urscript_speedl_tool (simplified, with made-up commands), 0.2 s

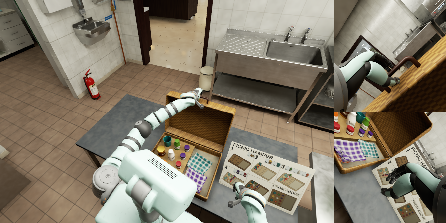R 305 933 346, 0 100 0, 13 0 99, 22, tips 13 22 104, 18 56 105, 3 57 105. L 171 731 876, 23 87 44, -40 50 -77, 27, tips 13 -19 105, 18 -59 105, 3 -59 105. Base. Camera 1944, -3 70 71, 100 5 0

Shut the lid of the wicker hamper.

right: speedl(in_tool([0.000, 0.000, 0.000, 0.00, 0.00, 0.00]), a=5)
right: rq_move(182)
right: set_thumb([0.000, 0.000, 0.000])
right: set_index([0.000, 0.000, 0.000])
right: set_middle([0.000, 0.000, 0.000])
left: speedl(in_tool([0.003, 0.003, 0.002, 0.00, 0.00, 0.00]), a=5)
left: rq_move(204)
left: set_thumb([-0.001, -0.035, 0.000])
left: set_index([0.000, 0.018, -0.004])
left: set_middle([0.000, 0.025, 0.000])
set_base([0.000, 0.000, 0.00])
